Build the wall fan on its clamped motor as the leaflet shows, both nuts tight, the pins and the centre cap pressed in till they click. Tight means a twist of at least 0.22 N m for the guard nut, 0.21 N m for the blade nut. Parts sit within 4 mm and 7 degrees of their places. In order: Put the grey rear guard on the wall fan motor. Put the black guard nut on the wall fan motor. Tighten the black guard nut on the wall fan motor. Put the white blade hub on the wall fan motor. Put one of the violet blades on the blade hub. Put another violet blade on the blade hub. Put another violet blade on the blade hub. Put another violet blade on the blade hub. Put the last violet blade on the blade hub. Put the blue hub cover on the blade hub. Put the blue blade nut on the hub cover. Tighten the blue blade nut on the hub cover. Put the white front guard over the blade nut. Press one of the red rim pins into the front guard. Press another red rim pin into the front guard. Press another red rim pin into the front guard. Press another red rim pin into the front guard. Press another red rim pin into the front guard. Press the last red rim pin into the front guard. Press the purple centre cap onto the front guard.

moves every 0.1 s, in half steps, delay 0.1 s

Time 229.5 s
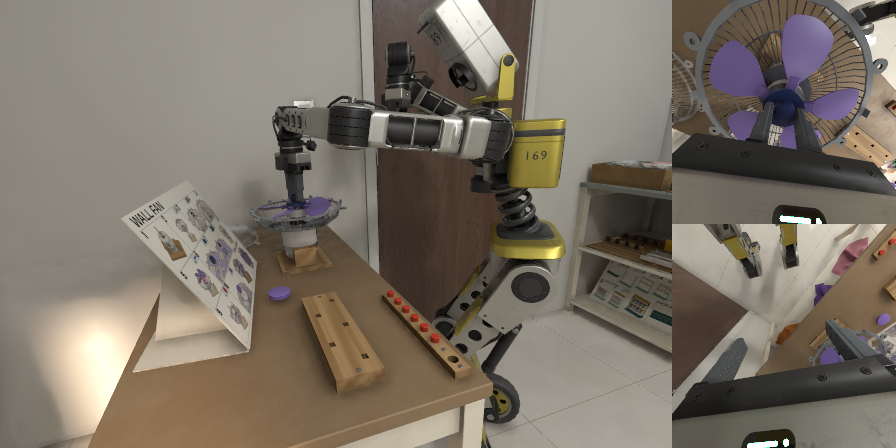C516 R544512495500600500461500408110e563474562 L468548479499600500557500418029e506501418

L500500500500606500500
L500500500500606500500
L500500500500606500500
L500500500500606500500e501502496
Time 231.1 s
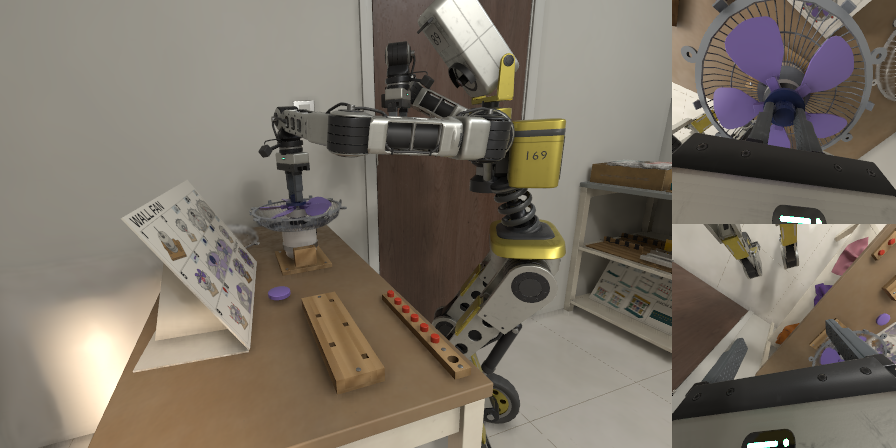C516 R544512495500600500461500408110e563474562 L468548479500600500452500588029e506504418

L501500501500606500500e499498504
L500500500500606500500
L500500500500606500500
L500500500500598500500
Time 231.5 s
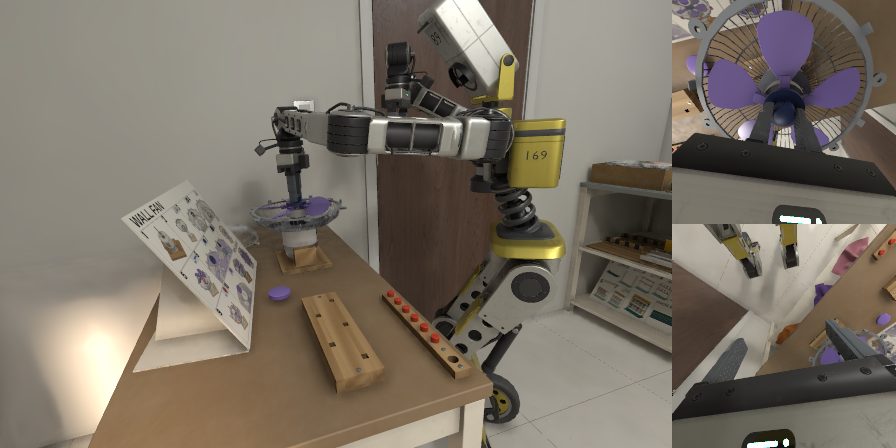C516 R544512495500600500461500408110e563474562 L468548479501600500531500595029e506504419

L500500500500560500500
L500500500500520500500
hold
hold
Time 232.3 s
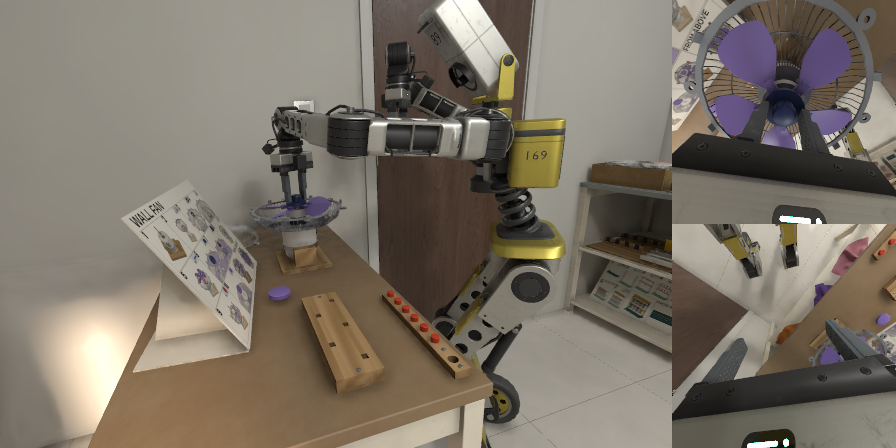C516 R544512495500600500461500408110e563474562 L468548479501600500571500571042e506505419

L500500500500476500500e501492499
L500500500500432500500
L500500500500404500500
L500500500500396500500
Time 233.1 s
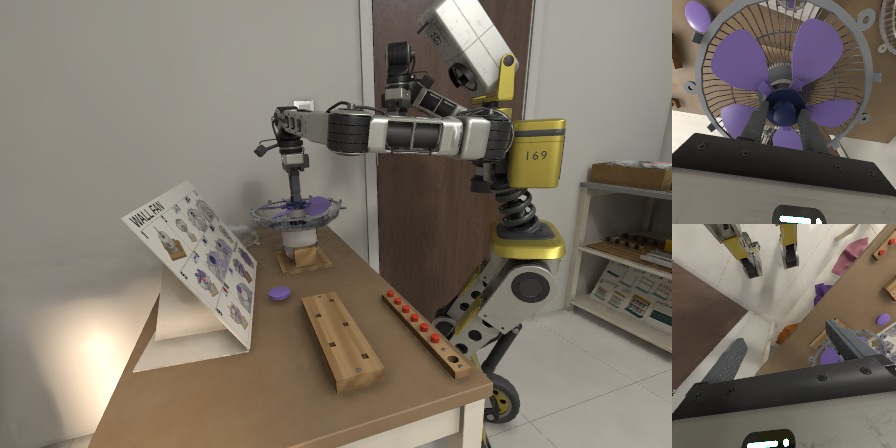C516 R544512495500600500461500408110e563474562 L468548479500600500455500589042e506504418

L500500500500394500500e500494500
L500500500500394500500
L500500500500394500500
L500502500501394499500
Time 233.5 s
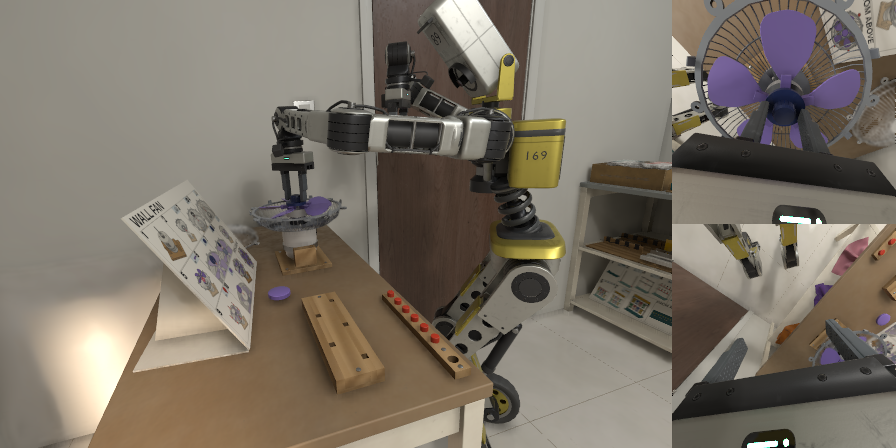C516 R544512495500600500461500408110e563474562 L468548479500600501408500538042e506503418

L500500500501394499500e500494500
L500500500500394500500
L500500500500394500500
L500500500500394500500
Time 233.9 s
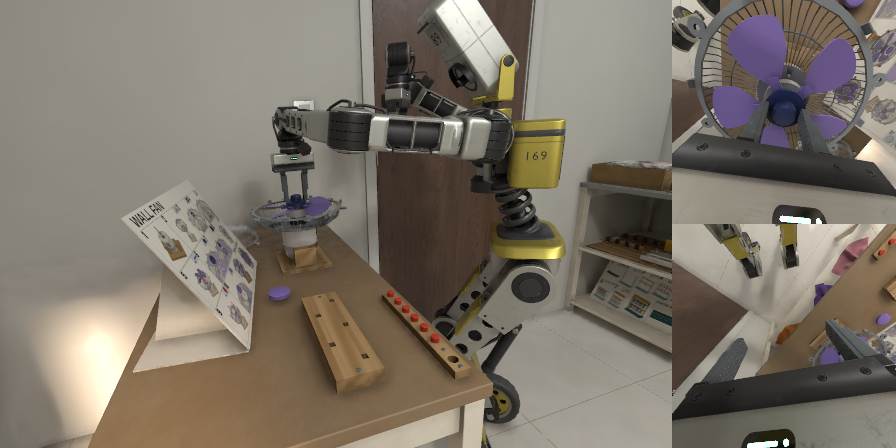C516 R544512495500600500461500408110e563474562 L468548479499600501409500459042e506503418

L499500499500394500500e501494499
L500500500500394500500
L500498500501394499500
L500500500501394499500
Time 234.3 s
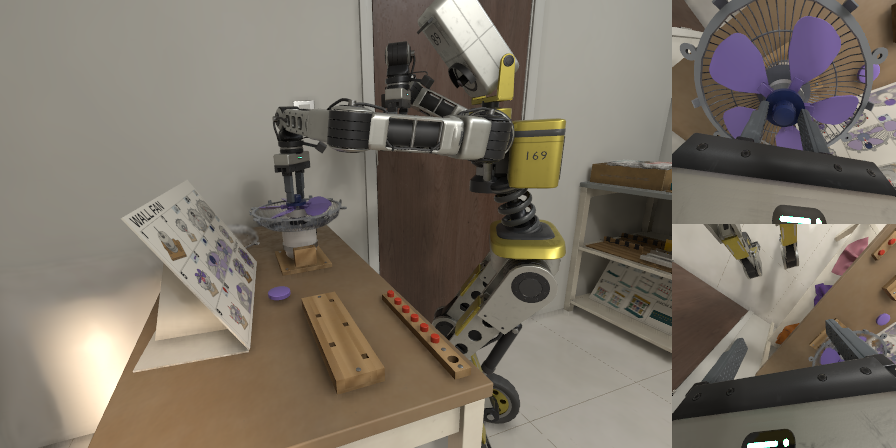C516 R544512495500600500461500408110e563474562 L468548479499600500467500406042e506502418

L500500500500394500500e500490503
L500500500500394500500
L500500500500394500500
L500502500500394500500
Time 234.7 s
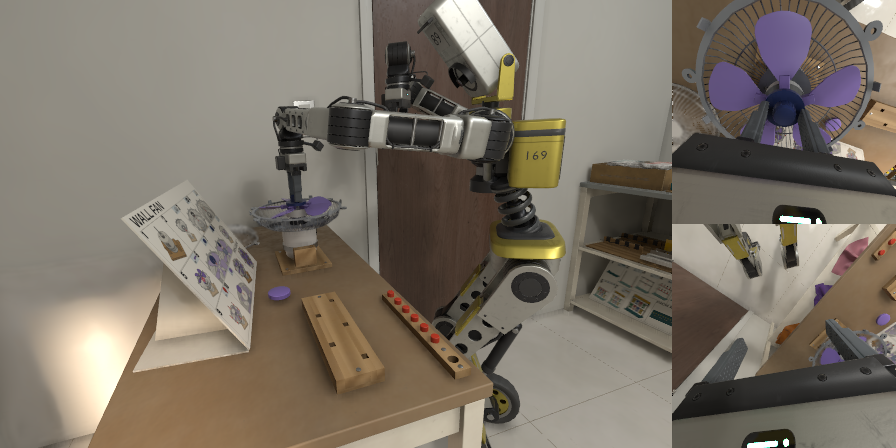C516 R544512495500600500461500408110e563474562 L468548479499600500555500417042e506501418

L500500500500394500500e500494503
L500500500501394499500
L500498500500394500500
L500500500500394500500e501496499
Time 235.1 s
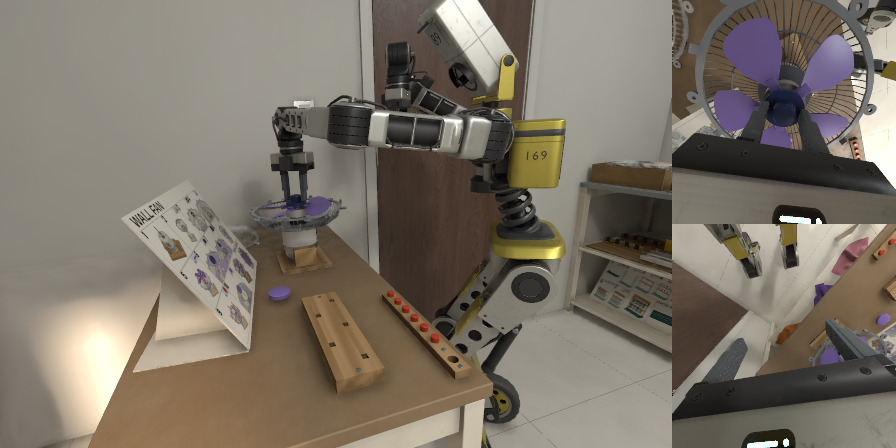C516 R544512495500600500461500408110e563474562 L468548479500600499596500473042e506501418

L500500500500420500500
L500500500500462500500
hold
hold
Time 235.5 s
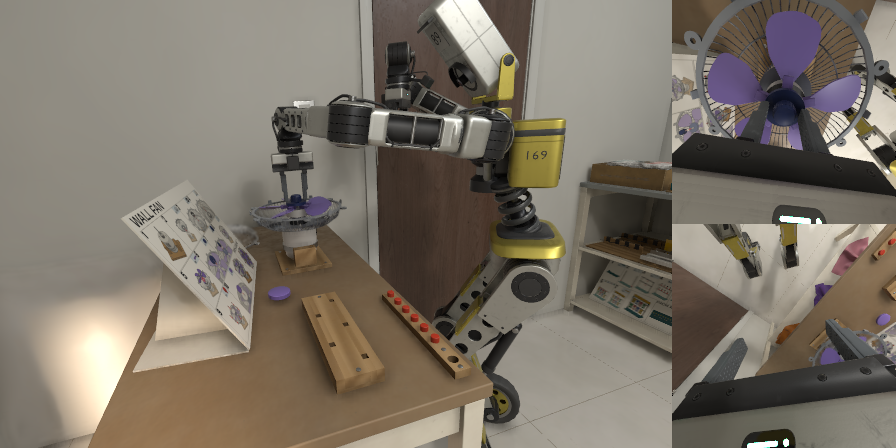C516 R544512495500600500461500408110e563474562 L468548479500600499598500520042e506500419

L500500500500500500460
L500500500500500500460
L500500500500500500471
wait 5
L500500500500546500500
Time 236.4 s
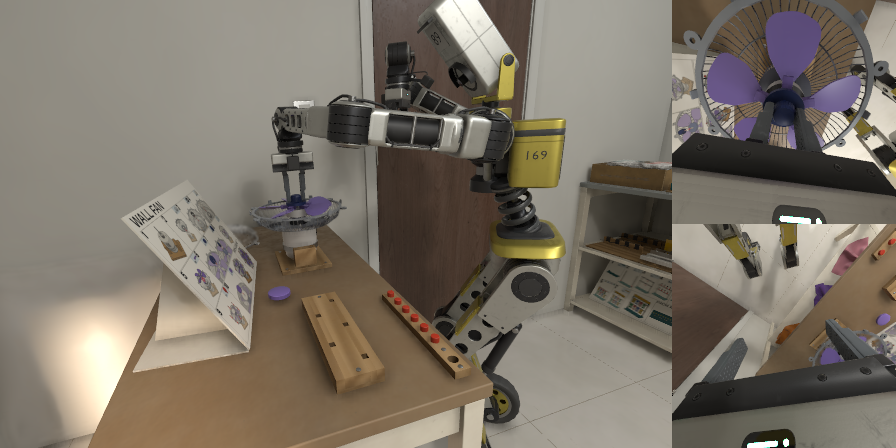C516 R544512495500600500461500408110e563474562 L468548479500600499598500520029e506500419

L500500500500590500500e500500500
L500500500500604500500
L500500500500606500500
L500500500500606500500
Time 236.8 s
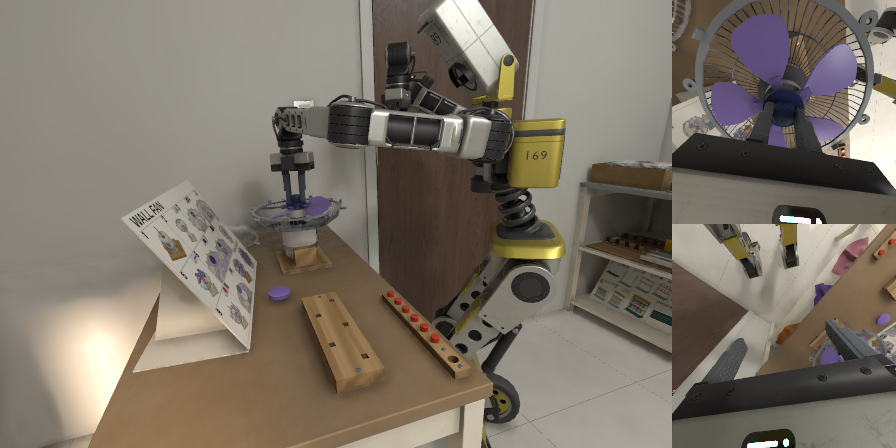C516 R544512495500600500461500408110e563474562 L468548479500600499594500467029e506501419

L500500500500606500500e501502496
L500500500500606500500
L500500500500606500500
L500500500500606500500e500500500
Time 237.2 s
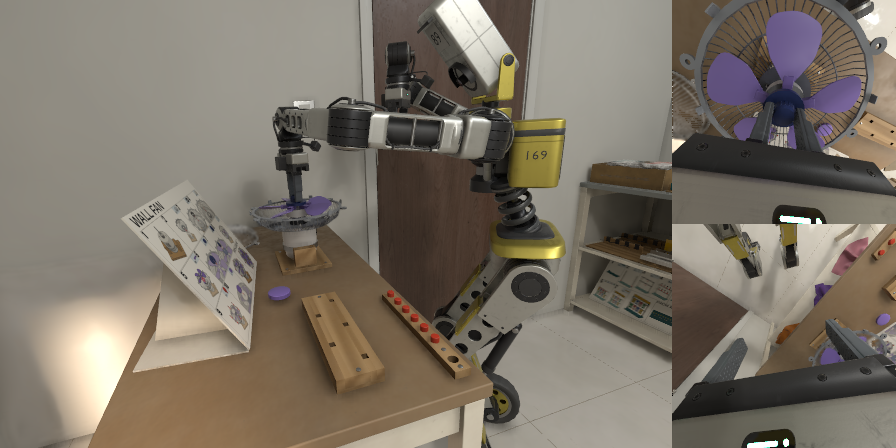C516 R544512495500600500461500408110e563474562 L468548479499600500541500409029e506502418

L500500500500606500500
L500500500500604500500
L500500500500604500500
L500500500500606500500e500496500
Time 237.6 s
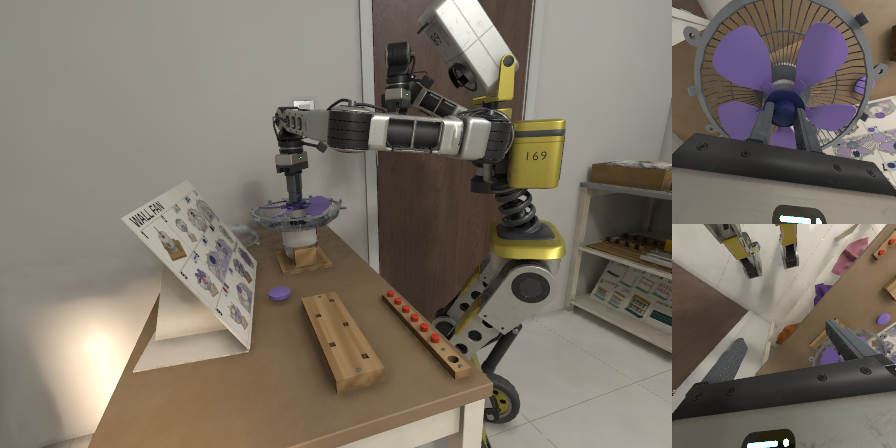C516 R544512495500600500461500408110e563474562 L468548479499600500462500407029e506503418

L500500500500606500500
L500500500500606500500
L501500501500606500500
L501500501500606500500
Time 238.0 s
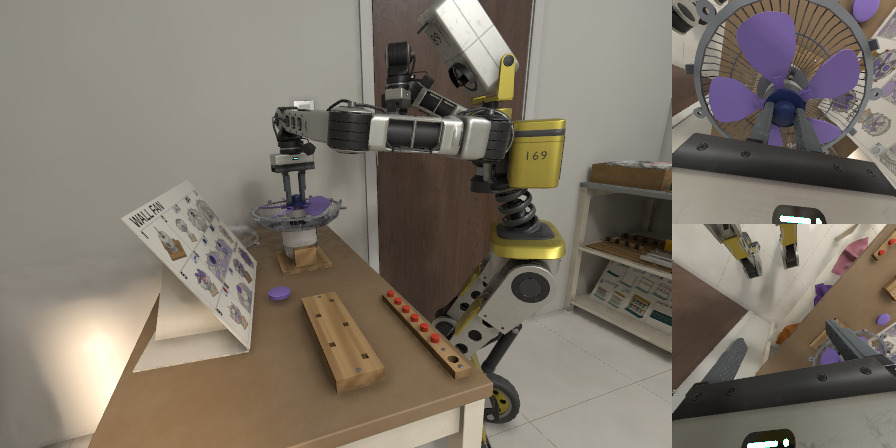C516 R544512495500600500461500408110e563474562 L468548479500600501404500473029e506503418

L500500500500606500500e500500500
L501500501500606500500
L501500501500608500500
L501500501500608500500e499500504
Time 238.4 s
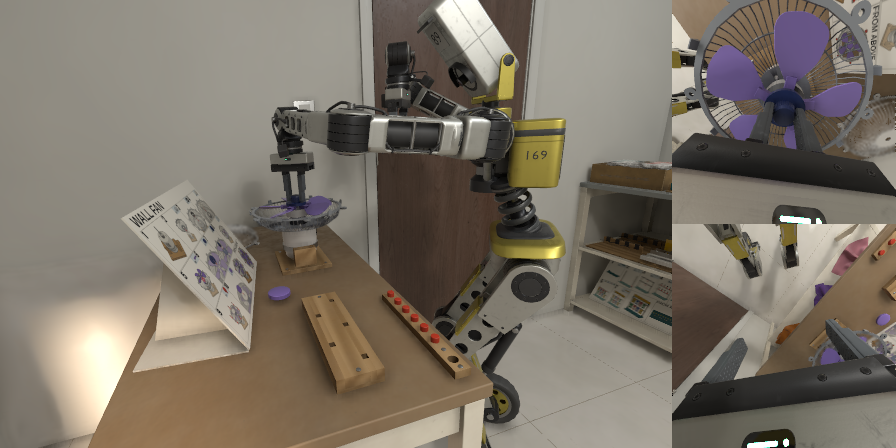C516 R544512495500600500461500408110e563474562 L468548479500600501414500551030e506504418

L500500500500608500500
L500500500500608500500
L500500500500602500500
L499500501500564500500
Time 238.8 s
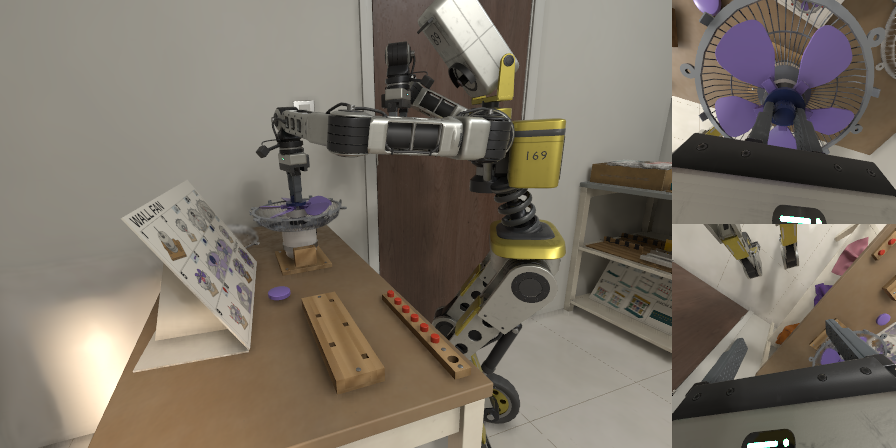C516 R544512495500600500461500408110e563474562 L468548479501600500476500597029e506505419

L500500500500524500500
Le500494500
hold
hold
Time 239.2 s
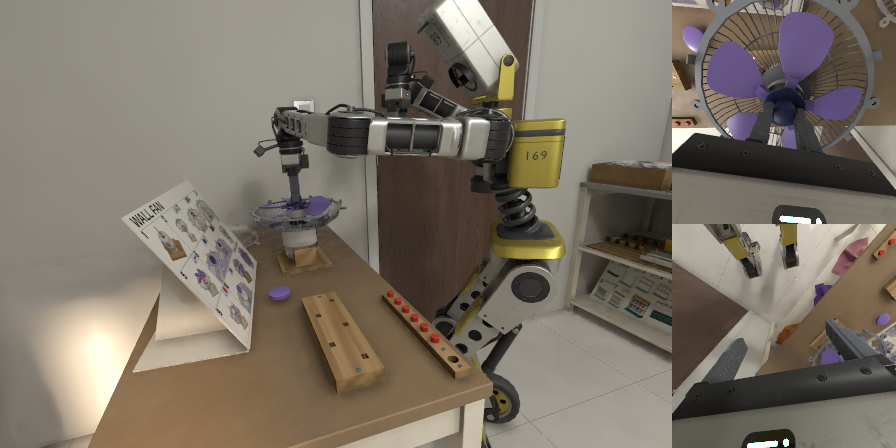C516 R544512495500600500461500408110e563474562 L468548479501600500495500600029e506504419

L499500501500544500500
L500500500500580500500
L500500500501558501500
L499500501501522501500
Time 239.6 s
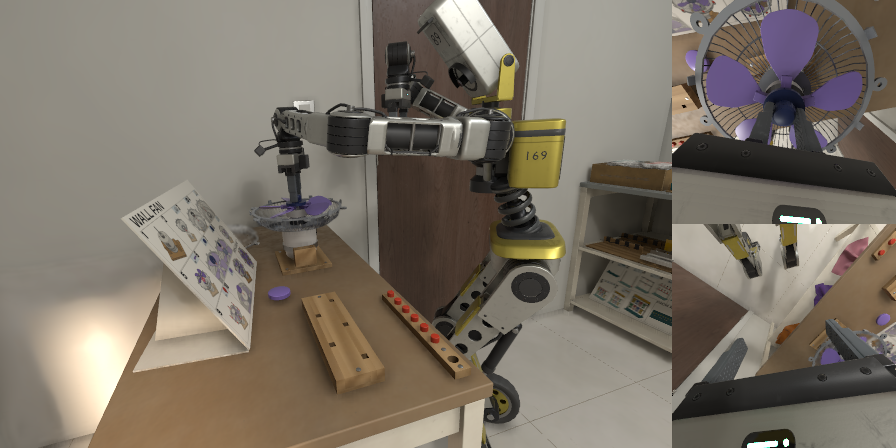C516 R544512495500600500461500408110e563474562 L468548479501600499524500597029e506505419

hold
hold
L500500500500502500514
hold
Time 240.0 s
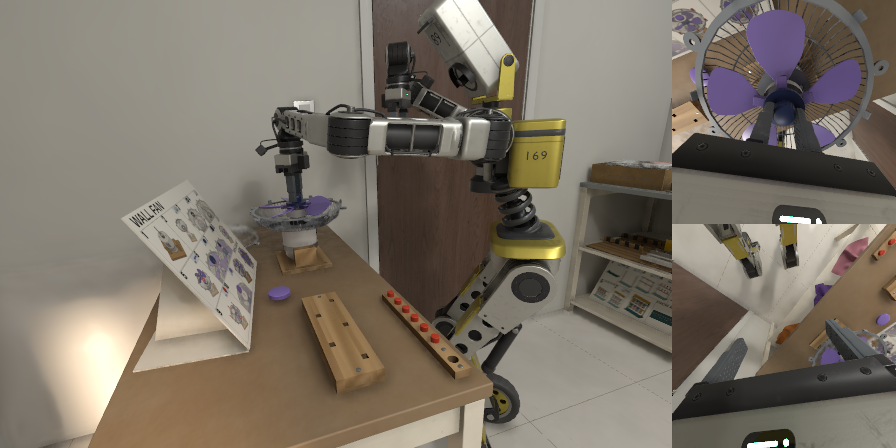C516 R544512495500600500461500408110e563474562 L468548479500600500533500595028e506505419

L500500500
hold
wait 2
R500496500 L500496500e501490499
R500484500e497488500 L500484500e501478499
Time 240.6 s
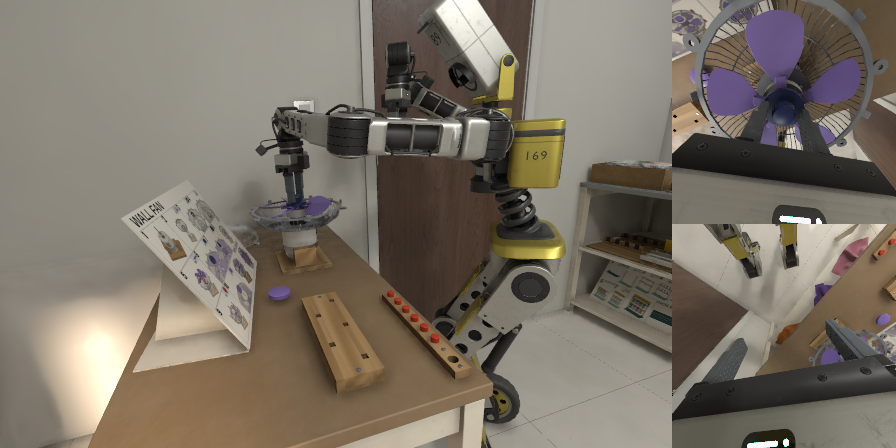C516 R544512495500600500461500408110e563474562 L468548479500600500534500594042e506505419

R500468500e497472500 L500468500e500466500
R500456500e499460499 L501456499e500458500
R500448500e501454499 L501448499e500454500
R500452500e501454499 L500450500e500456500
